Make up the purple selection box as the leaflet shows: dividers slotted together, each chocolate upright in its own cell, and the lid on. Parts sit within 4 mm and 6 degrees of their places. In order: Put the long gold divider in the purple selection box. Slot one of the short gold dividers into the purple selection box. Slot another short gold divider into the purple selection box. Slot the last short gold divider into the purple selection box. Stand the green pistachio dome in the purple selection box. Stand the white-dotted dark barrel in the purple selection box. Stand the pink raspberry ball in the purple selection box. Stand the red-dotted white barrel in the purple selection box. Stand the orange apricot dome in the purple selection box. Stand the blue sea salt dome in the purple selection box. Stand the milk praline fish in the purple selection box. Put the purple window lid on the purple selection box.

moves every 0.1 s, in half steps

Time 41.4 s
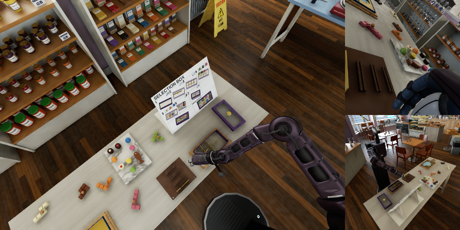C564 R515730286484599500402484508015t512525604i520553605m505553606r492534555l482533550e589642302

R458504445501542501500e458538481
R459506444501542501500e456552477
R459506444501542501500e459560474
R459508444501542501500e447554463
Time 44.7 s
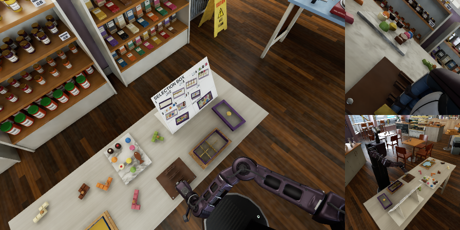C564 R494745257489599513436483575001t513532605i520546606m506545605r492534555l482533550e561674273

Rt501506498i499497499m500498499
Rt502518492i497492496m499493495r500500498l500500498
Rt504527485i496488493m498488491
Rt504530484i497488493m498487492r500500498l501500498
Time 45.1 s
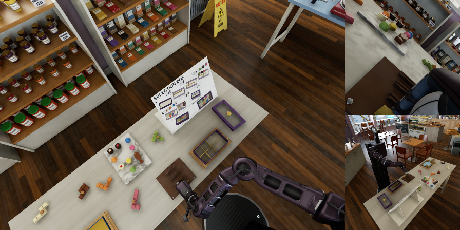C564 R494745257489599513436483575000t512534604i518543606m506543605r492534554l482533549e561674273

R500498497t504530484i497485492m498486492r500500498l501501498
R500486497r500500498
R500470497r500500498l500500498
R503448500i496485493m498485491r500500498l500500498
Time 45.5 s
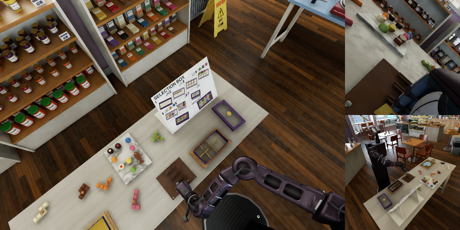C564 R494742257489599513436483575000t513535604i521543605m505543605r492534551l482534547e561673274

R504436504500496500500
R518434519500484500500r500500498l500500498e519446550
R533442532500472500500
R546460545500462500500
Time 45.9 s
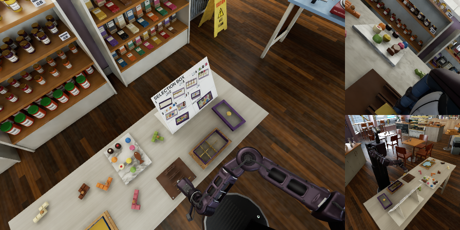C564 R497731260487598512429483568000t512535604i518544606m506543605r492534549l482534544e564664282

R550476549500458500500t504528485i497484492r500501498l500501499
R552488553500458500500e578462568
R554494554501458499500
R557496557501458499500i495486493r499501499l500501499
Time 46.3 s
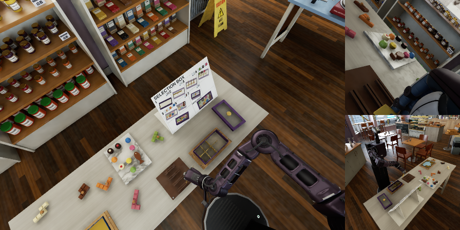C564 R507727271484598508413482546000t513535604i521542605m506544605r492535547l482535543e579656296

R559496557500458500500
R561498561499458499500e594468542
R564500563499458499500e591464534
R567502566500458500500e589464527
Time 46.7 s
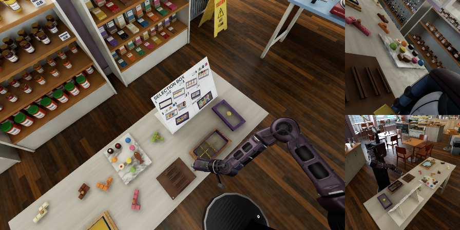C564 R518727282483599504404483520000t513535604i521543605m506544605r491536547l481536542e597651304

R570504569500458500500
R574506576500458500500
R577508578499458499500
R582512582499460499500i495487494m498484490
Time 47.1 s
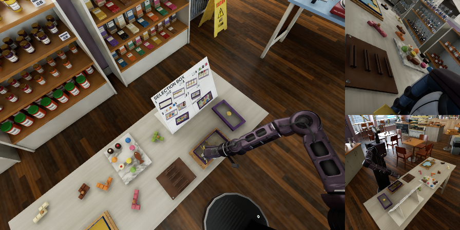C564 R531728295483598500402483496000t513535604i521543605m506544605r491536547l481536542e612646307

R580514581499462499500
R576514577500466500500
R567514566500472500500i494490495
R553512551500480500500e532528497
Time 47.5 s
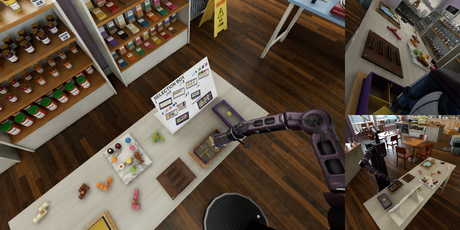C564 R548731312483598495406482471000t512534604i523541605m505544605r491536547l481536542e620646307

R539510538500486500500e527528497
R522506520e518520498
Rt505529484i493489495e506510500
hold
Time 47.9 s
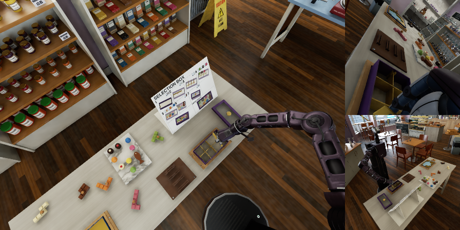C564 R553733317483598494408482465000t512534604i523541605m505544605r491536547l481536542e624650307

hold
hold
R500504497504506498500i493488494
R500510497506510497500
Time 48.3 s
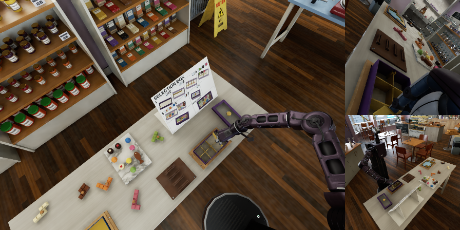C564 R553733317484599495408483466000t512534604i523541605m505544605r491536547l481536542e624650307

R500514494507514498500
R500516497508510500500e510512498
R501512499507496498500e504516498
R504506501504478498500t506530484i493487493e496514499
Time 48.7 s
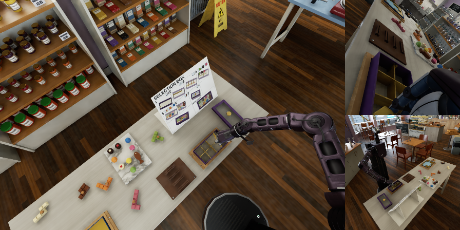C564 R553736317485599500406485470000t512534604i523541605m505544605r491536547l481536542e625651307

R504502501501468501500
R504500501500464500500
R504500501500470500500
R503500500500476500500
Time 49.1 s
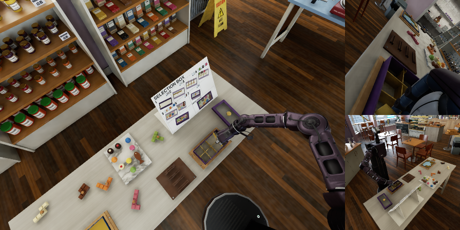C564 R554736318485599497414486450000t513534604i519543605m504543605r491536547l481536542e622654307

R504506498500486500500
R501510499500492500500
R499514499
R500516497
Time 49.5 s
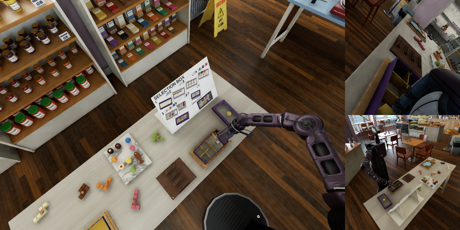C564 R554738318485599496418485444000t513534604i519543605m504543605r491536547l481536542e620656307

R500518497
R500518497
R500520497
R501520499
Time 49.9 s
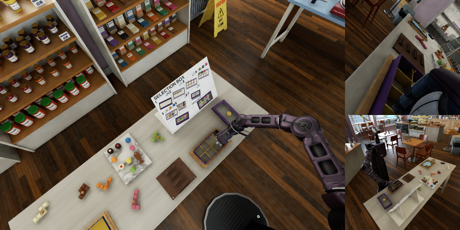C564 R554741318485599496418485444000t513534604i519543605m504543605r491536547l481536542e619658306

R501520499
Rt504529484
Rm499486492
hold
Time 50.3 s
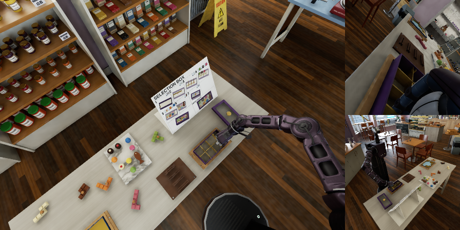C564 R554742318484599496418485445000t512535604i519543605m505543605r491536547l481536542e619659306

hold
R501510499
R501502499
R503498500
R504496501
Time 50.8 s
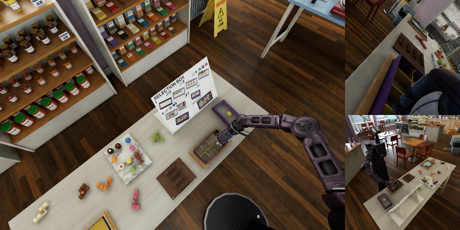C564 R554741318485599496418485444000t512535604i519543606m506543605r491536547l481536542e619658306

R504500501
R503506500
R501510499
R501514499
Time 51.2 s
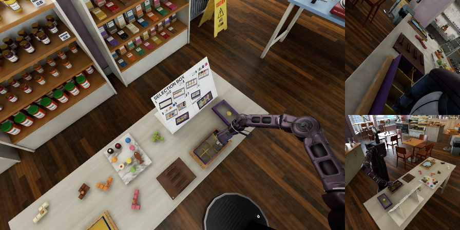C564 R555741318485599496418485444000t512535604i519543606m506543605r491536547l481536542e619659306

hold
hold
R501504499
R500498497
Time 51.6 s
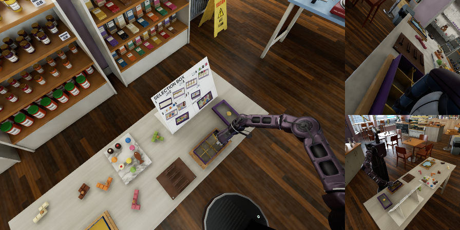C564 R555741318485599496418485444000t512535604i519543606m506543605r491536547l481536542e619659306

R497496494
R494498492
R494502492
R494506492
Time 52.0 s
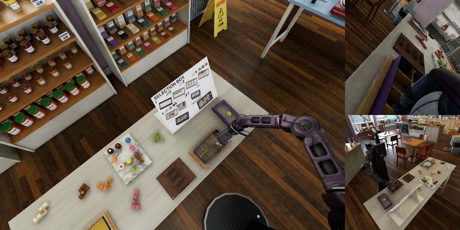C564 R554742317485599496418485445000t513535604i519543606m506543605r491536547l481536542e619658306

R496508496
R497510497
hold
hold
